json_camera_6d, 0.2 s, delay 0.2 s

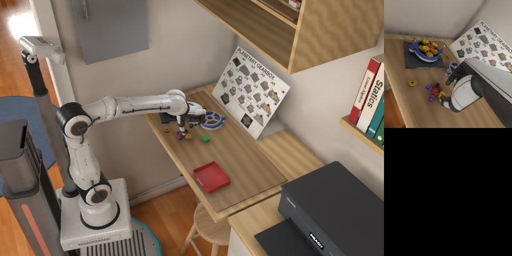R -18 2 1774, 0 74 67, 52 -58 63, 22, tips 22 36 176, 22 97 178, 8 62 106, -14 57 94, -30 55 85. Base. Camera 1245, 1 -75 -67
{"arm": {"position": [-0.018, 0.002, 1.774], "rotation": [-0.855, -0.349, 0.383, 0.518, -0.577, 0.632], "gripper": 0.022, "thumb": [0.022, 0.036, 0.176], "index": [0.022, 0.097, 0.178], "middle": [0.008, 0.062, 0.106], "ring": [-0.014, 0.057, 0.094], "little": [-0.030, 0.055, 0.085]}, "base": [0.000, 0.000, 0.000]}

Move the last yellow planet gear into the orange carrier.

{"arm": {"position": [-0.015, 0.017, 1.775], "rotation": [-0.858, -0.343, 0.383, 0.514, -0.571, 0.640], "gripper": 0.022, "thumb": [0.022, 0.036, 0.176], "index": [0.022, 0.097, 0.178], "middle": [0.008, 0.062, 0.106], "ring": [-0.014, 0.057, 0.094], "little": [-0.030, 0.055, 0.084]}, "base": [0.000, 0.000, 0.000]}
